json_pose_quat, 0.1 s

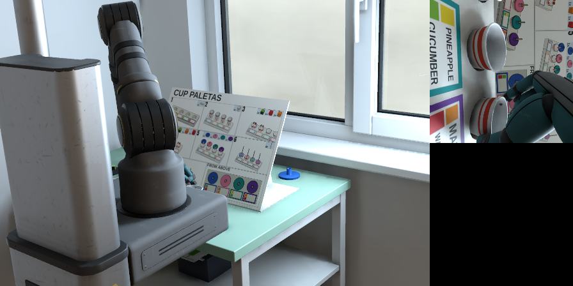R 372 182 58, 21 -53 -82, 93 36 0, 30, tips 13 10 105, 13 69 106, 5 37 60. Base. Camera -748 -835 640, 74 61 -29, 62 -78 -6
{"arm": {"position": [0.372, 0.182, 0.058], "rotation": [0.247, 0.542, 0.785, -0.168], "gripper": 0.030, "thumb": [0.013, 0.010, 0.105], "index": [0.013, 0.069, 0.106], "middle": [0.005, 0.037, 0.060]}, "base": [0.000, 0.000, 0.000]}

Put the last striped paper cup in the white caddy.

{"arm": {"position": [0.372, 0.181, 0.056], "rotation": [0.247, 0.542, 0.786, -0.167], "gripper": 0.028, "thumb": [0.012, 0.011, 0.105], "index": [0.013, 0.068, 0.106]}}
